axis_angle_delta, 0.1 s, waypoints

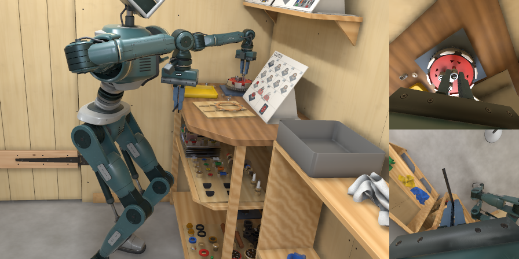R 382 -356 1027, 0 0 -100, -99 -13 0, 4. L 417 680 955, 0 0 -100, 94 -35 0, 18. Base. Camera 758 -1472 1388, -25 90 -35, 95 30 7

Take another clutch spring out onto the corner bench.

right position: 0.0 -0.1 0.0; gripper: 0.0
left position: -1.9 -5.8 2.6; rotation: 0.00 0.01 1.00 0.9; gripper: 0.0
base: 0.0 0.0 0.0
